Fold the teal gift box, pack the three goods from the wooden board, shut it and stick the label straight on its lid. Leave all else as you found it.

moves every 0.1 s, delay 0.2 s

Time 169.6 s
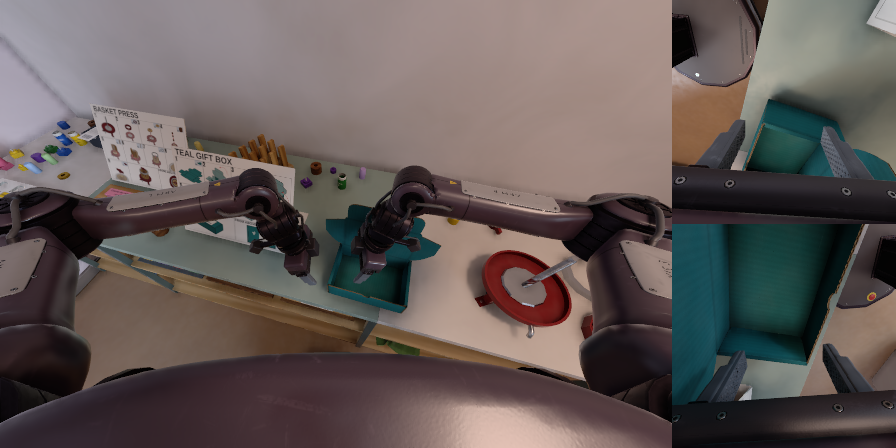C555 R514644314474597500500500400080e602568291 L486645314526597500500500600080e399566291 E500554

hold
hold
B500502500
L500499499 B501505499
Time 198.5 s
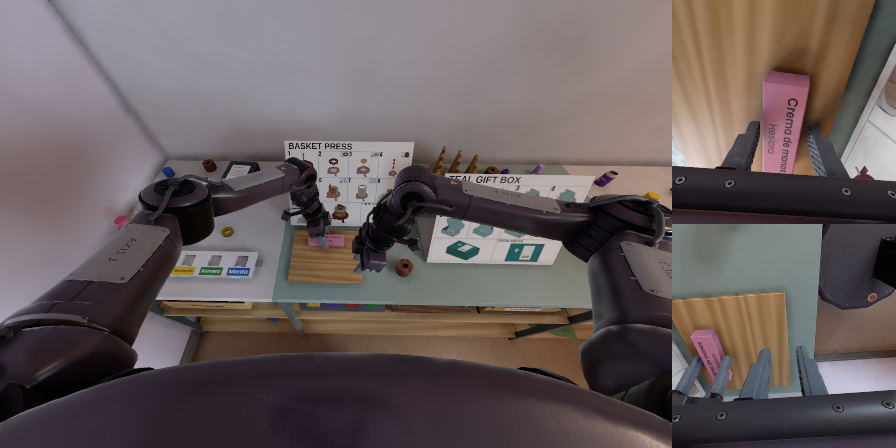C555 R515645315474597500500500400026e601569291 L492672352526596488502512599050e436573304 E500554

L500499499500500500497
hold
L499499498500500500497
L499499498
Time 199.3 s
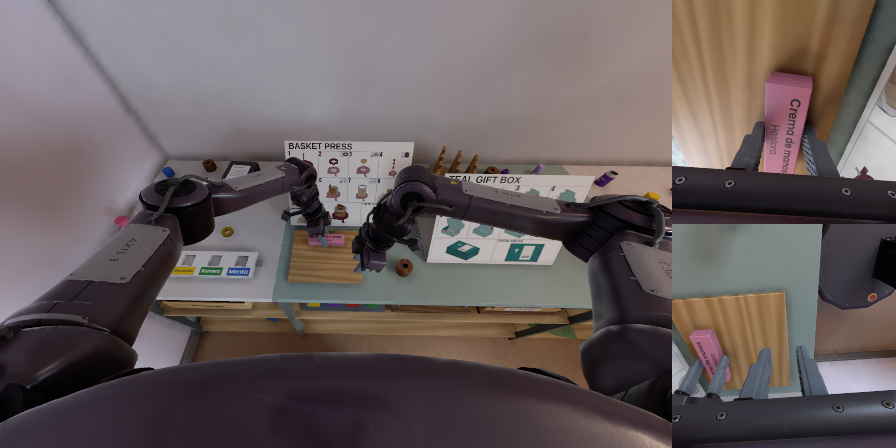C555 R515645315474597500500500400026e601569291 L492672352526596488502512599038e436573304 E500554

L499499498500500500497
hold
L499500499500500500497
hold
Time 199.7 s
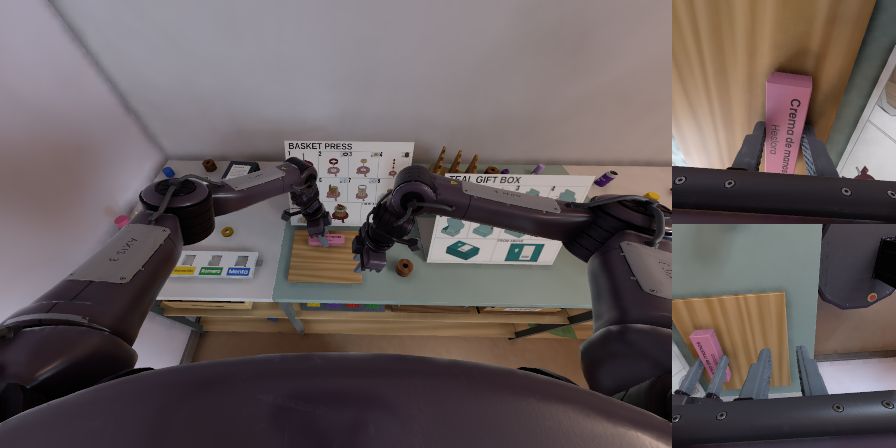C555 R515645315474597500500500400026e601569291 L492672352526596488502512599037e436573304 E500554

hold
L500485498500500500497
L499471496
L497467487
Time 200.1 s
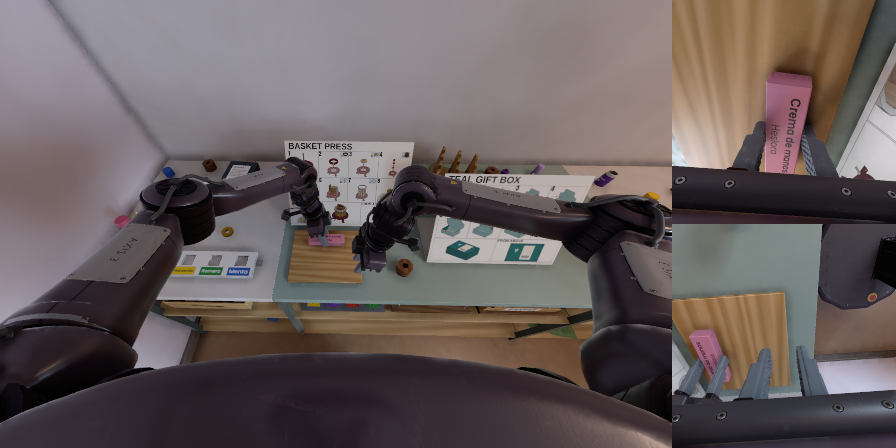C554 R515645315474597500500500400026e601569291 L492672352526596487502512599036e436573304 E500554

L496471474500499500500
L494474463
L494477457
L494479455e468494488
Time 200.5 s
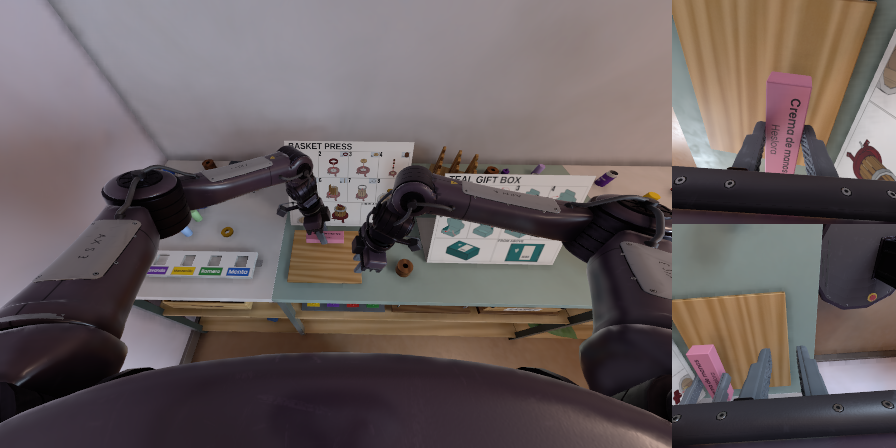C555 R515645314474597500500500400026e601569290 L491660346525596488502512599036e425568303 E500554

L494479455500499500500e471493488
L494479454
L494480457e477493488
L496488473499500500500e489491495
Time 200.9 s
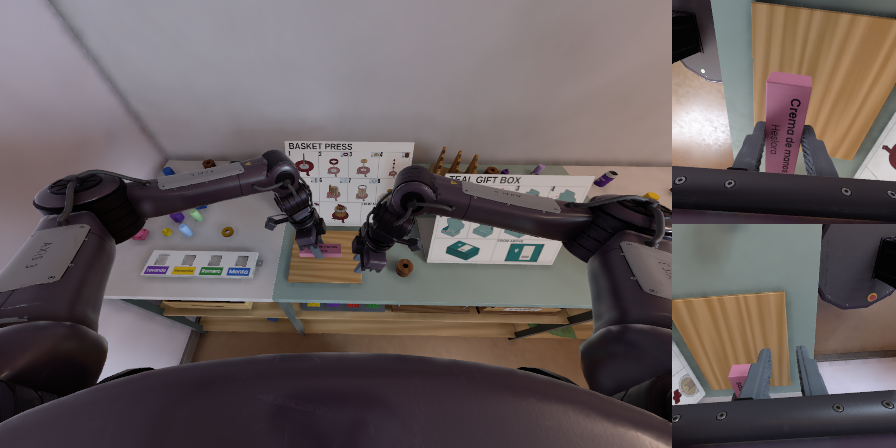C554 R515645315474597500500500400026e601569291 L489650328526596489500511599036e409566298 E500554

hold
L501500499
hold
hold
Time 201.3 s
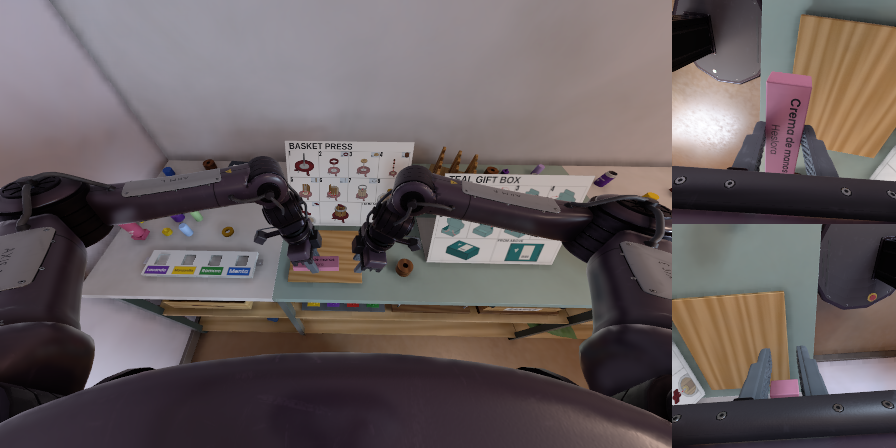C554 R515645315474597500500500400026e601569291 L487645317526596489500512599036e403563295 E500554

hold
B500499500
B500496500
B500492500
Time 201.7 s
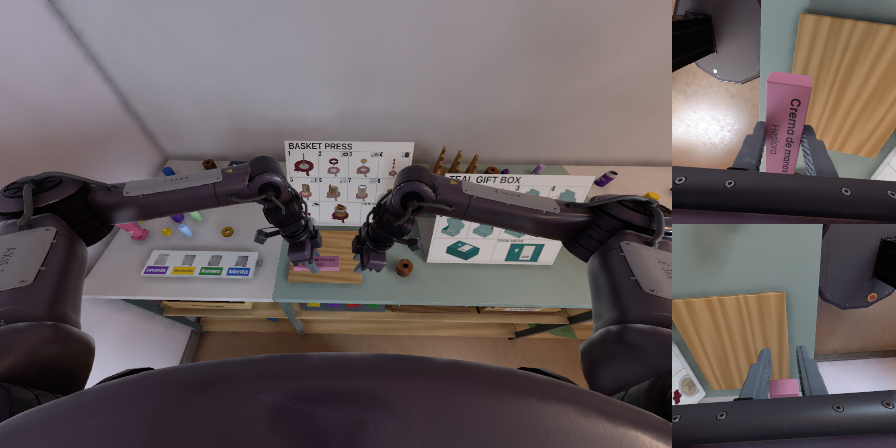C555 R515645315474597500500500400026e601569291 L487645316526596488500512599036e403563295 E500554

B500488500
B499483499
B499479499
B499475500
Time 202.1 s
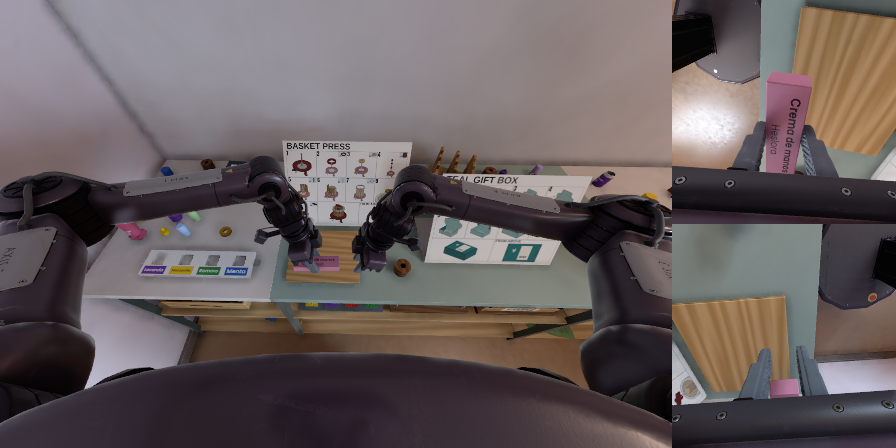C554 R515645315475597500500500400026e602569291 L487645316526596488500512599036e404563295 E500554

B500471500
B500467499
B499464499
B499461499
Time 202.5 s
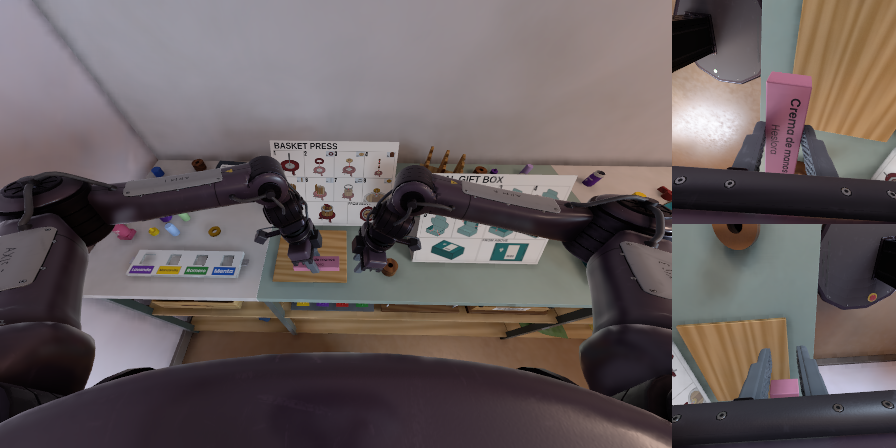C554 R515645315475597500500500400026e602569291 L487645316526596488500512599036e404563295 E500554

B499457499
B499453499
B498451500
B498448499
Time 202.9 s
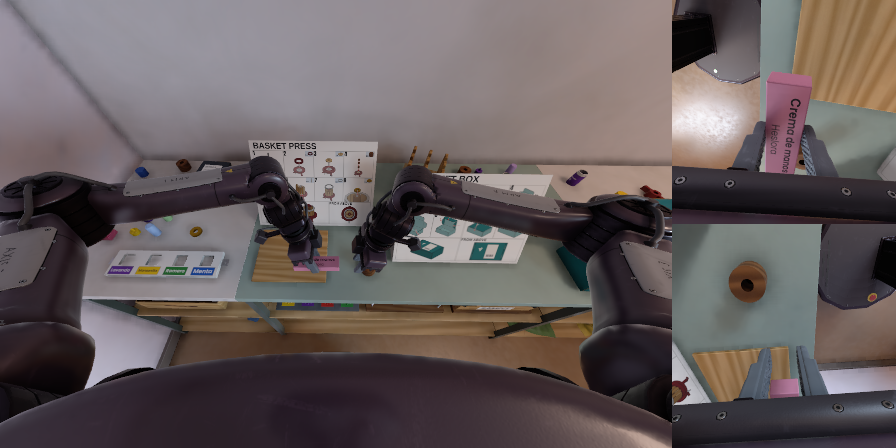C554 R515645315475597500500500400026e602569291 L487645316526596488500512599036e404563295 E500554

B499445499
B499443499
B498440499
B498438499
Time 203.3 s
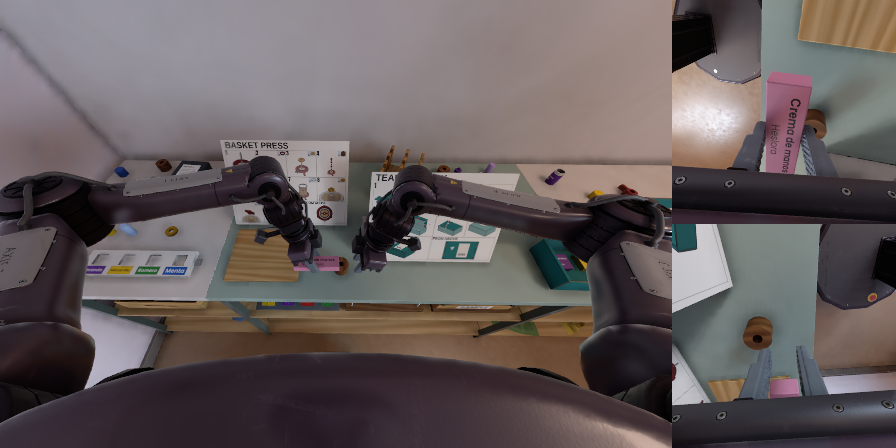C554 R515645315474597500500500400026e602569291 L487645316526596488500512599036e404563295 E500554

B499437499
B499435499
B498434499
B498433499
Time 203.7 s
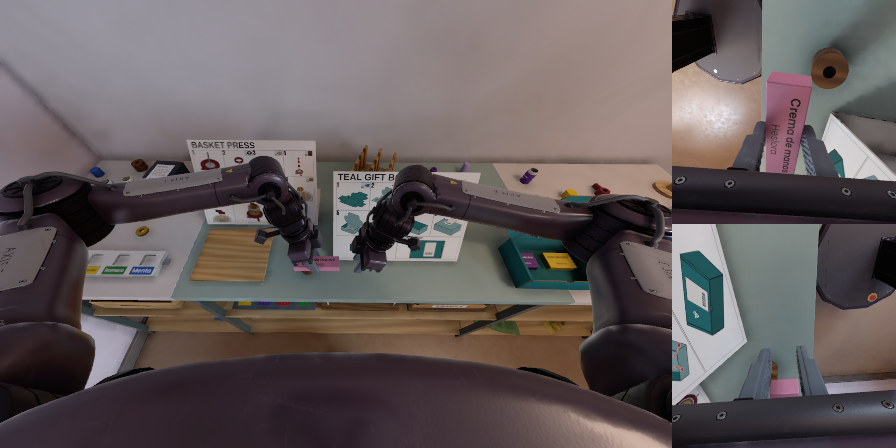C554 R515645315474597500500500400026e601569291 L487645316526596488500512599036e403563295 E500554

B498432498
B498431498
B498432499
B499432499
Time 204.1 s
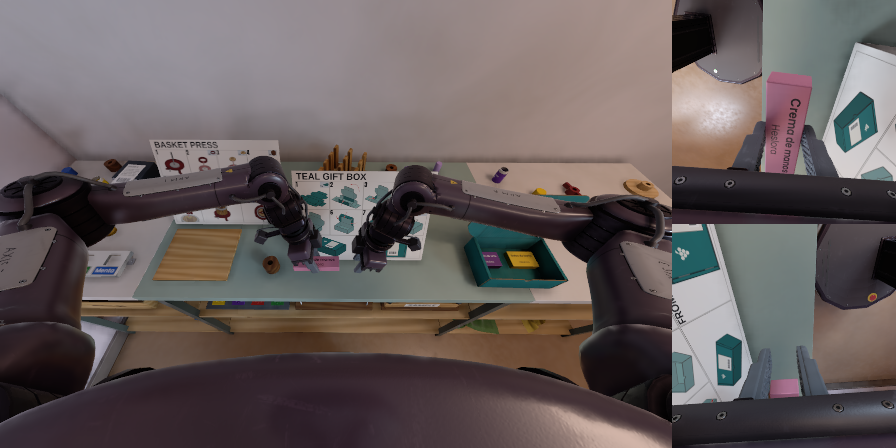C554 R515645315474597500500500400026e602569291 L487645316526596488500512599036e404563295 E500554

B499432499
B498432499
B498433499
B498434499
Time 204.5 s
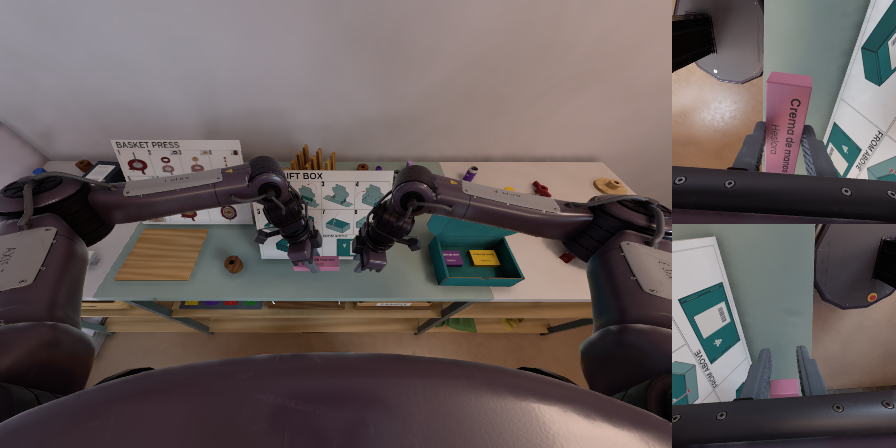C554 R515645315474597500500500400026e601569291 L487645316526596488500512599036e403563295 E500554

B498435499
B498437499
B499439499
B499441499
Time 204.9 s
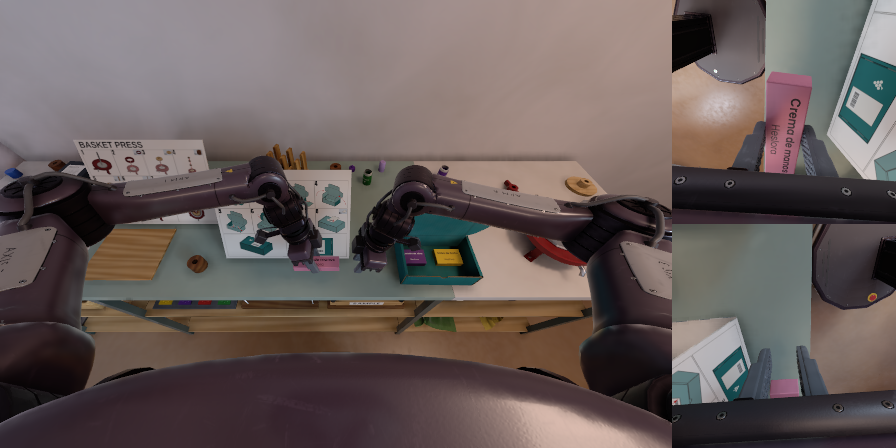C554 R515645315474597500500500400026e601569291 L487645316526596488500512599036e403563295 E500554

B498443499
B498446499
B499449499
B499451499
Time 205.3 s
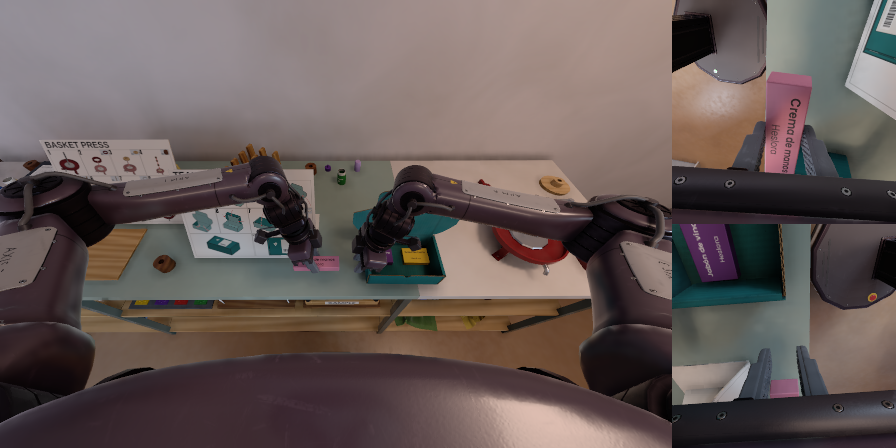C555 R515645315474597500500500400026e601569290 L487645316526596488500512599036e403563295 E500554

B499454499
B499458499
B499462499
B499465499
